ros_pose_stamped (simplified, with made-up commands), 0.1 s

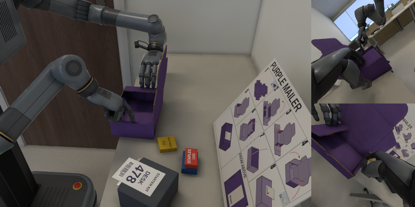R 446 -63 859, -7 0 -100, 100 7 -7, 0, tips 35 78 95, 30 110 120, 6 40 65, -13 37 59. L 527 181 852, -4 -45 -89, 7 89 -45, 60, tips 17 -9 124, 27 -85 125, 6 -84 124, -16 -85 121. Base. Camera 647 -687 1394, -8 80 -59, 100 8 -2
right_pose: {position: {x: 0.4455, y: -0.0634, z: 0.8593}, orientation: {x: -0.682, y: -0.730, z: 0.024, w: 0.024}}
right_gripper: {position: 0.0000}
right_thumb: {thumb_x: 0.0353, thumb_y: 0.0776, thumb_z: 0.0947}
right_index: {index_x: 0.0295, index_y: 0.1101, index_z: 0.1203}
right_middle: {middle_x: 0.0056, middle_y: 0.0403, middle_z: 0.0650}
right_ring: {ring_x: -0.0130, ring_y: 0.0375, ring_z: 0.0592}
left_pose: {position: {x: 0.5274, y: 0.1809, z: 0.8521}, orientation: {x: -0.037, y: -0.972, z: 0.232, w: 0.012}}
left_gripper: {position: 0.0595}
left_thumb: {thumb_x: 0.0168, thumb_y: -0.0086, thumb_z: 0.1236}
left_index: {index_x: 0.0271, index_y: -0.0854, index_z: 0.1246}
left_middle: {middle_x: 0.0056, middle_y: -0.0838, middle_z: 0.1240}
left_ring: {ring_x: -0.0160, ring_y: -0.0849, ring_z: 0.1214}
base: {forward: 0.0000, left: 0.0000, turn_left: 0.000}

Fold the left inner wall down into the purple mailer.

right_pose: {position: {x: 0.4454, y: -0.0651, z: 0.8483}, orientation: {x: -0.682, y: -0.729, z: 0.047, w: 0.038}}
right_thumb: {thumb_x: 0.0352, thumb_y: 0.0780, thumb_z: 0.0940}
right_index: {index_x: 0.0296, index_y: 0.1072, index_z: 0.1210}
right_middle: {middle_x: 0.0056, middle_y: 0.0403, middle_z: 0.0649}
right_ring: {ring_x: -0.0129, ring_y: 0.0375, ring_z: 0.0591}
left_pose: {position: {x: 0.5275, y: 0.1629, z: 0.8461}, orientation: {x: -0.037, y: -0.971, z: 0.237, w: 0.013}}
left_thumb: {thumb_x: 0.0168, thumb_y: -0.0097, thumb_z: 0.1236}
left_index: {index_x: 0.0268, index_y: -0.0851, index_z: 0.1246}
left_middle: {middle_x: 0.0056, middle_y: -0.0837, middle_z: 0.1248}
left_ring: {ring_x: -0.0160, ring_y: -0.0840, ring_z: 0.1214}
